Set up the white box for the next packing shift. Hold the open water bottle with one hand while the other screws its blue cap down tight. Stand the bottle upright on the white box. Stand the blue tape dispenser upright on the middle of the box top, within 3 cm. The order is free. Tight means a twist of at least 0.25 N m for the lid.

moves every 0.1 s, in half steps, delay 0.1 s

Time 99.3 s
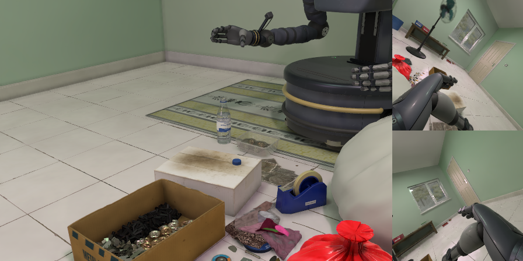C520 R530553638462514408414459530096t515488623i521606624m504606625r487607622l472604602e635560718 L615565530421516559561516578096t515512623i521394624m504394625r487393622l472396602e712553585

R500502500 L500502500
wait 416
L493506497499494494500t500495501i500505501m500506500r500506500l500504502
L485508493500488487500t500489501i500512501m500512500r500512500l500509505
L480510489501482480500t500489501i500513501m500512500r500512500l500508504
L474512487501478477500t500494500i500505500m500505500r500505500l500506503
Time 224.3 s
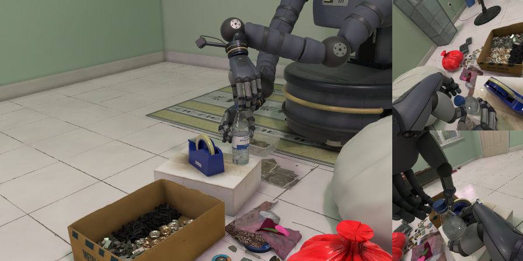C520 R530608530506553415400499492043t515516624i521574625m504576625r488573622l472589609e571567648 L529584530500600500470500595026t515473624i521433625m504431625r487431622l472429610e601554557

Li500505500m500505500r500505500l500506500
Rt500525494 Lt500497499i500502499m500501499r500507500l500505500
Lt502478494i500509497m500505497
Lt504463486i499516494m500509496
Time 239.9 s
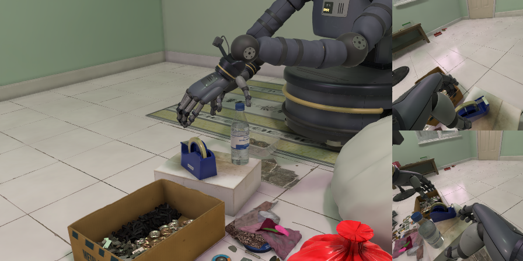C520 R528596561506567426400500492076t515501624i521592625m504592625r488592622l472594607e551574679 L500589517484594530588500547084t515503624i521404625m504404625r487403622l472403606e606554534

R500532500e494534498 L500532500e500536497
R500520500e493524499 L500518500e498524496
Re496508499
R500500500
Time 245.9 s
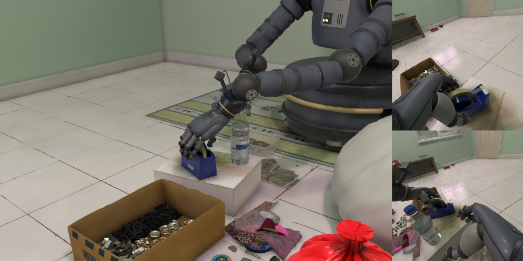C520 R528602561506567426400500492076t515501624i521592625m504592625r488592622l472594607e551579679 L499614518482592535589499546065t515492624i521414625m504412625r487411622l473411609e604563539

Lt500499500i500501500m500501500
L500506500t500502500i500499500
Lt500507500
Lt500496500i500505500m500504500r500504500l500505500
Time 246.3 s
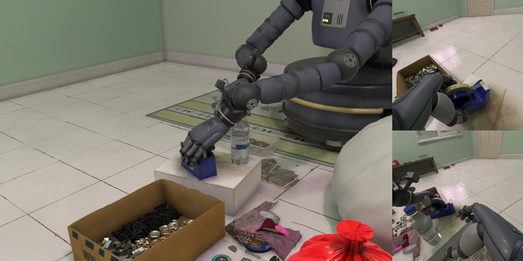C520 R528602561506567426400500492076t515501624i521592625m504592625r488592622l472594607e551579679 L499617518482592535589500546060t515490624i521415626m504414625r487413622l473412609e603563540

Lt500495500i500505500m500505500r500505500
Lm500505500r500505500l500505500
Lt500496500i500505500m500505500r500505500l500505500
Lt500496500i500505500m500505500r500505500l500505500
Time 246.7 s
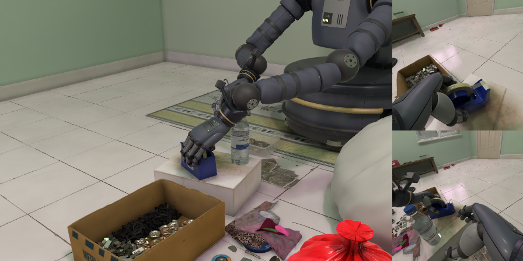C520 R528602561506567426400500492076t515501624i521592625m504592625r488592622l472594607e551579679 L499617518482592535589500546052t515486624i521420626m504419625r487418622l473417609e603563540

Li500505500m500505500r500505500l500505500
Lt499500500i500501500m500501500r500506500l500505500
Lt501483497i500508499m500503499
Lt502467491i499517497m500508498r500504499
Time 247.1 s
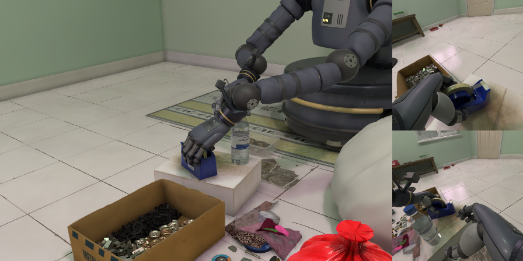C520 R528602561506567426400500492076t515501624i521592625m504592625r488592622l472594607e551579679 L499617517482592535589500546048t515485625i521423626m504422626r487424622l473424609e603563540

Lt504456484i499523494m500511496r501506498
Lt504458485m500511497r501507498l500502500
Lt504457484i500525493m501513496r501506499l500503500
Lm501513497
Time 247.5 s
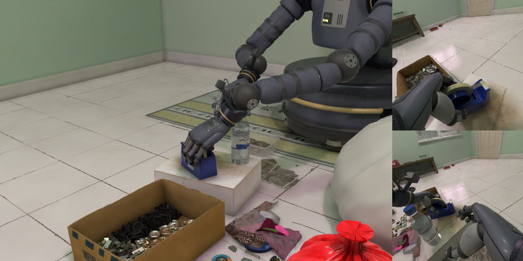C520 R528602561506567426400500492076t515501624i521592625m504592625r488592622l472594607e551579679 L499617518482592535589500546044t516482624i521424625m504423625r488424622l473425609e603563539

Lr500506499
Ll500503500
hold
L497502500
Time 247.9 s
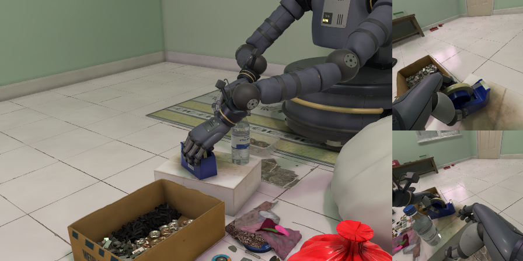C520 R528602561506567426400500492076t515501624i521592625m504592625r488592622l472594607e551579679 L499617517482592535589500546044t516482624i521424625m504423625r487424622l473425609e603563539

L497496500
L499488502
L503480505500508503500
L510474510500518503500
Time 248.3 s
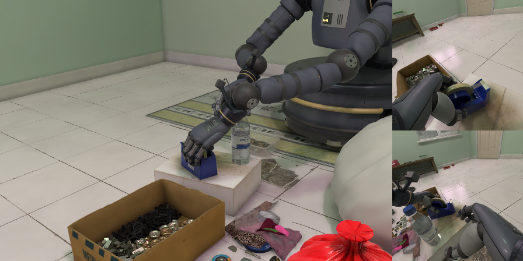C520 R528602561506567426400500492076t515501624i521592625m504592625r488592622l472594607e551579679 L500616518483592535589499546044t516482624i521424625m504424625r487424622l473426609e604564539

L514478514499526502500
L519486518500530500500
L520488519502530501500
L519490518502528501500
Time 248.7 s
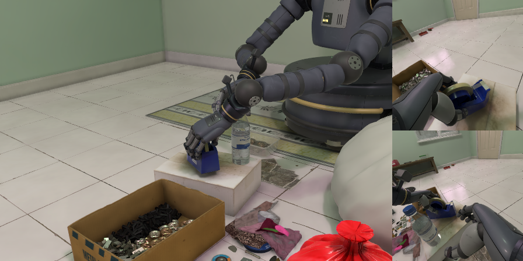C520 R528602561506567426400500492076t515501624i521592625m504592625r488592622l472594607e551579679 L504614522490592537596499527044t516482624i521424625m504424625r487424622l473426609e606564537

L513498513502522501500
L509510508502514501500
L505512504
L500510500
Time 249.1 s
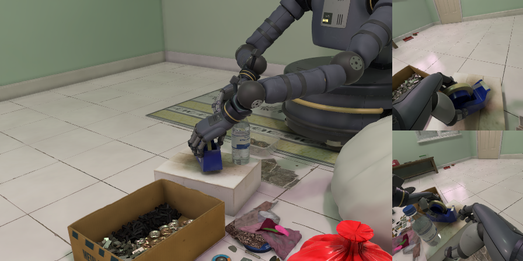C520 R528602561506567426400500492076t515501624i521592625m504592625r488592622l472594607e551579679 L507615525495592539599500514044t516482624i521424625m504424625r487424622l473426609e606564537

L497504500
hold
hold
hold
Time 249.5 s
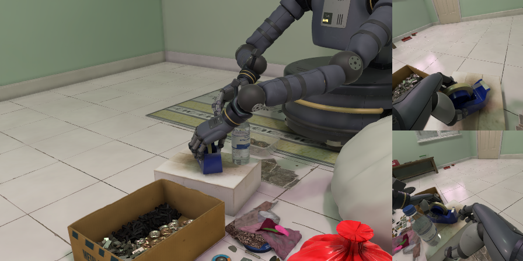C520 R528602561506567426400500492076t515501624i521592625m504592625r488592622l472594607e551579679 L507616525495592539599500514044t516482624i521424625m504424625r487424622l473426609e606564538

hold
Lt502457484l501503500
L500498497
hold
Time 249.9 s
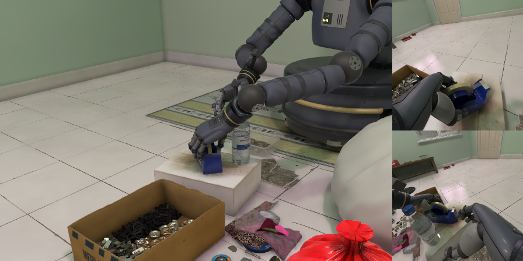C520 R528602561506567426400500492076t515501624i521592625m504592625r488592622l472594607e551579679 L507617525495592539599500514044t516482624i521424625m504424625r487424622l473426609e605564538

hold
hold
hold
hold
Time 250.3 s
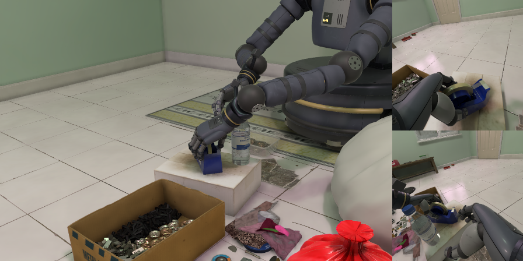C520 R528602561506567426400500492076t515501624i521592625m504592625r488592622l472594607e551579679 L506617525495592539599500514044t516482624i521424625m504424625r487424622l473426609e605564538

hold
Lt501458485i499523494m500512497l501502500
L500502500t500479496i499511498m500506499r500503500l500501500
L500504500t500501500i501500500m501500500r500499500l500499500
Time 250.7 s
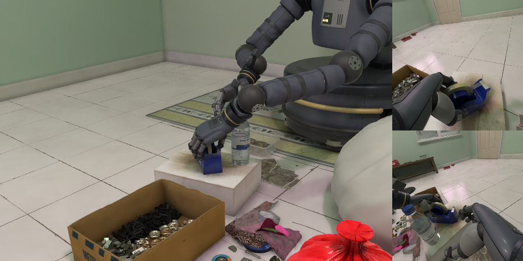C520 R528602561506567426400500492076t515501624i521592625m504592625r488592622l472594607e551579679 L506617525495592539599500514044t516482624i521424625m504424625r487424622l473426609e605564538

Lt500502500i501498500m500498500r500498500l500498500
Lt500502500i501497500m500497500r500497500l500497500
Lt500503500i500497500m500496500r500496500l500496500
Lt499509499i500492500m500492500r500492500l500492500
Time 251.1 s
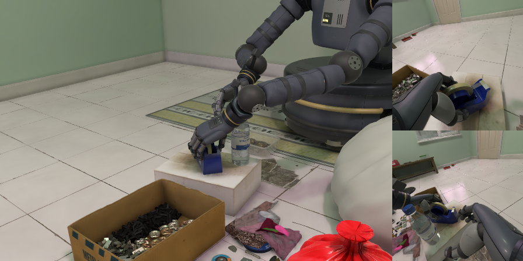C520 R528602561506567426400500492076t515501624i521592625m504592625r488592622l472594607e551579679 L506617525494592539599500514050t516485625i522421625m504421625r487422622l473424609e605564538

Lt499509500i499491500m500492500r500492500l501491500
Lt499506500i499495500m500496500
Lt499501500l500497500
Li500501500l499498500
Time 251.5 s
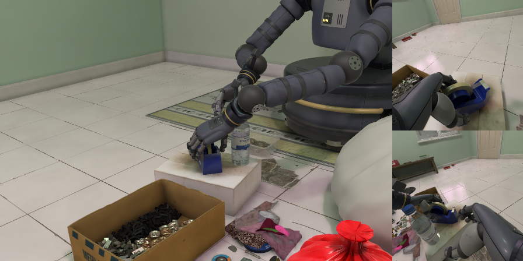C520 R528602561506567426400500492076t515501624i521592625m504592625r488592622l472594607e551579679 L507617525494592539599500514066t515494624i521413625m504414625r487414622l473414609e606564538

Ll499497500
hold
hold
hold
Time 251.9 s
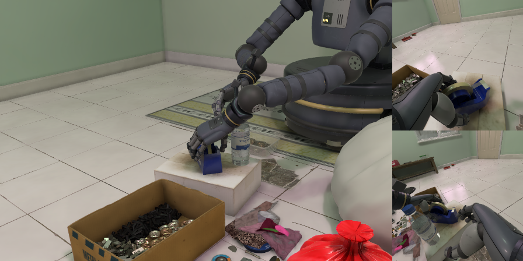C520 R528602561506567426400500492076t515501624i521592625m504592625r488592622l472594607e551579679 L507617525494592539599500514064t515493624i521414625m504414626r487413622l472411609e606564538

hold
hold
L498496499
L500486497
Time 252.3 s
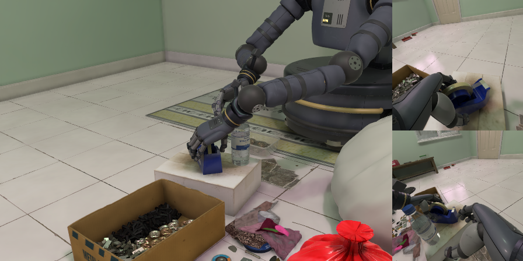C520 R528602561506567426400500492076t515501624i521592625m504592625r488592622l472594607e551579679 L507617525494592539599500514064t515493624i521414625m504414626r487413622l472411609e606564538

L499468494
L501450493
L502436488
L507430482503500500500
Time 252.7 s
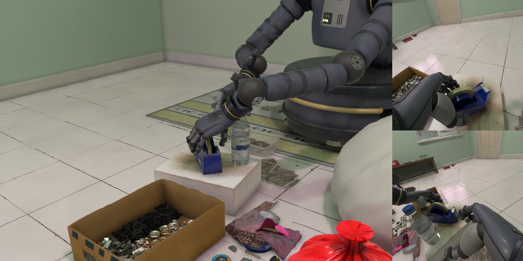C520 R528602561506567426400500492076t515501624i521592625m504592625r488592622l472594607e551579679 L507608523494592539599500514064t515493624i521414625m504414626r487413622l472411609e607563535

L512426476512500502500
L519426467520500501500
L525434463524502502500
L526442462526502503500
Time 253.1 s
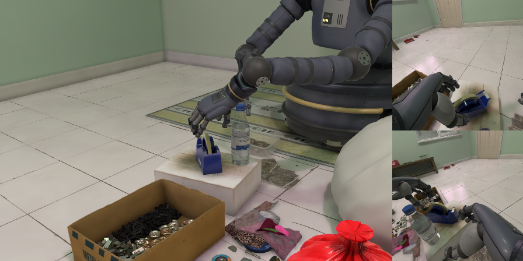C520 R528602561506567426400500492076t515501624i521592625m504592625r488592622l472594607e551579679 L510592518494588548599500514064t515493624i521414625m504414626r487413622l472411609e608557530

L521458471522500505500
L515472481513500503500
L509488489507500501500
hold
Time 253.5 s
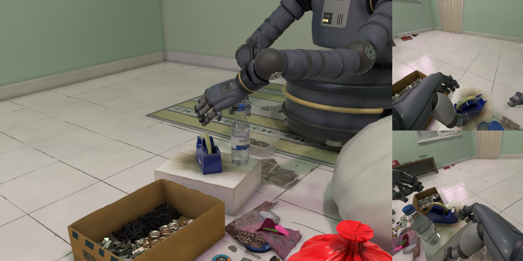C520 R528602561506567426400500492076t515501624i521592625m504592625r488592622l472594607e551579679 L514583513492580559599500513064t515493624i521414625m504414626r487413622l472411609e609554527

hold
hold
hold
hold
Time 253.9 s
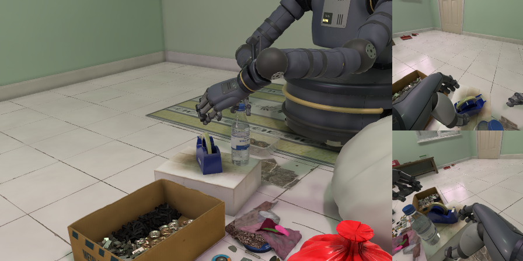C520 R528602561506567426400500492076t515501624i521592625m504592625r488592622l472594607e551579679 L514583512492580560599500513064t515493624i521414625m504414626r487413622l472411609e609554527

hold
hold
hold
hold
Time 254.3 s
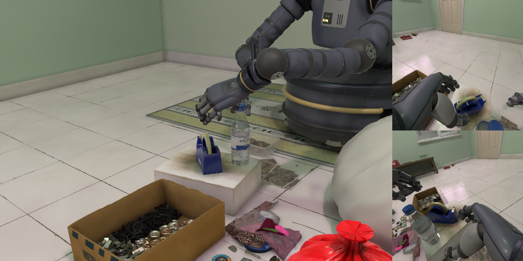C520 R528602561506567426400500492076t515501624i521592625m504592625r488592622l472594607e551579679 L514583512492580560599500513064t515493624i521414625m504414626r487413622l472411609e609554527

hold
hold
hold
hold
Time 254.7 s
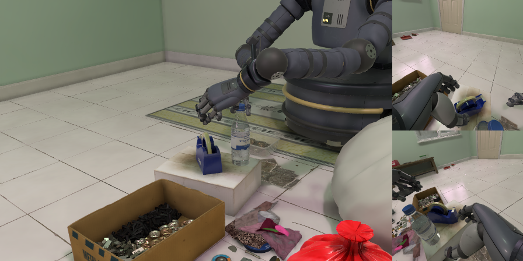C520 R528602561506567426400500492076t515501624i521592625m504592625r488592622l472594607e551579679 L514583512492580560599500513064t515493624i521414625m504414626r487413622l472411609e609554527

hold
hold
hold
hold
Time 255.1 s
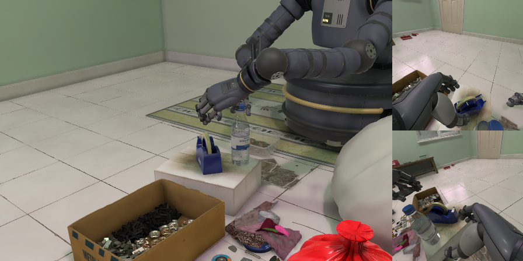C520 R528602561506567426400500492076t515501624i521592625m504592625r488592622l472594607e551579679 L514583513492580560599500513064t515493624i521414625m504414626r487413622l472411609e609554527

hold
hold
hold
hold
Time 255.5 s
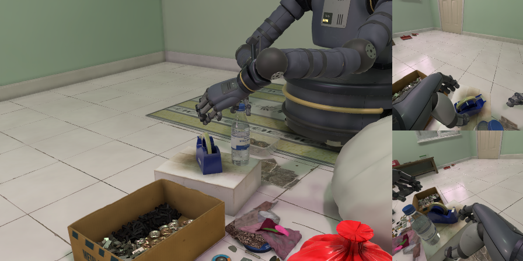C520 R528602561506567426400500492076t515501624i521592625m504592625r488592622l472594607e551579679 L514583513492580560599500513064t515493624i521414625m504414626r487413622l472411609e609554527

hold
hold
hold
hold
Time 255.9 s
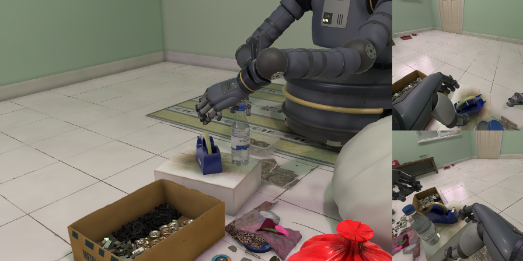C520 R528602561506567426400500492076t515501624i521592625m504592625r488592622l472594607e551579679 L514583512492580560599500513064t515493624i521414625m504414626r487413622l472411609e609554527

hold
hold
hold
hold
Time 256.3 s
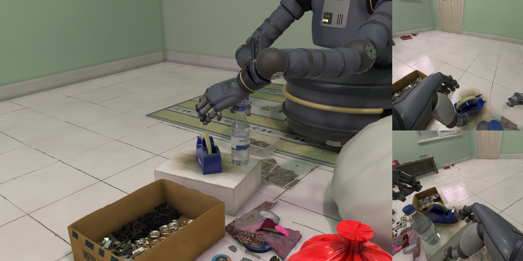C520 R528602561506567426400500492076t515501624i521592625m504592625r488592622l472594607e551579679 L514583512492580560599500513064t515493624i521414625m504414626r487413622l472411609e609554527

hold
hold
hold
hold
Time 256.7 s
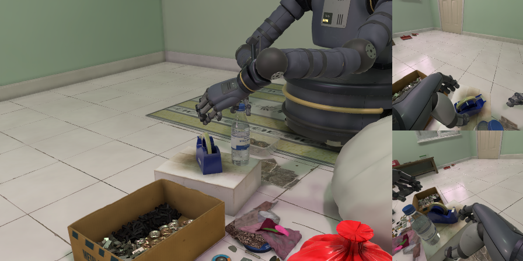C520 R528602561506567426400500492076t515501624i521592625m504592625r488592622l472594607e551579679 L514583512492580560599500513064t515493624i521414625m504414626r487413622l472411609e609554527

hold
hold
hold
hold
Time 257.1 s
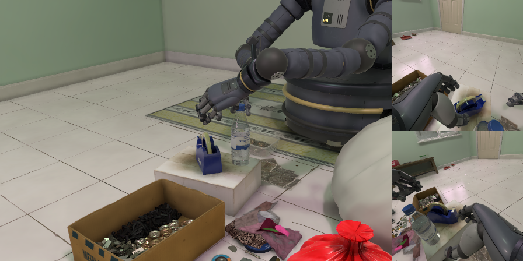C520 R528602561506567426400500492076t515501624i521592625m504592625r488592622l472594607e551579679 L514583512492580560599500513064t515493624i521414625m504414626r487413622l472411609e609554527

hold
hold
hold
hold
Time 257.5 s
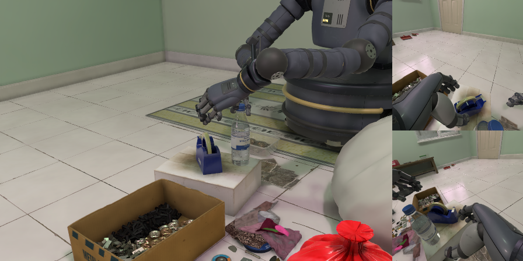C520 R528602561506567426400500492076t515501624i521592625m504592625r488592622l472594607e551579679 L514583512492580560599500513064t515493624i521414625m504414626r487413622l472411609e609554527

hold
hold
hold
hold
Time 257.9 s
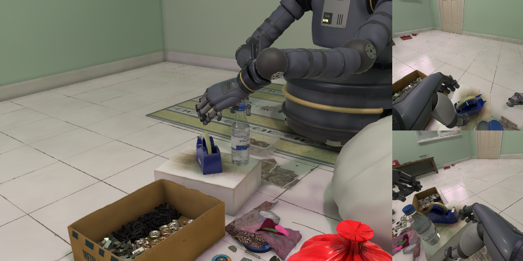C520 R528602561506567426400500492076t515501624i521592625m504592625r488592622l472594607e551579679 L514583512492580560599500513064t515493624i521414625m504414626r487413622l472411609e609554527

hold
hold
hold
hold
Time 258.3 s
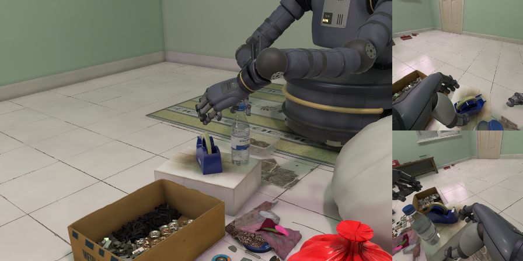C520 R528602561506567426400500492076t515501624i521592625m504592625r488592622l472594607e551579679 L514583512492580560599500513064t515493624i521414625m504414626r487413622l472411609e609554527

done
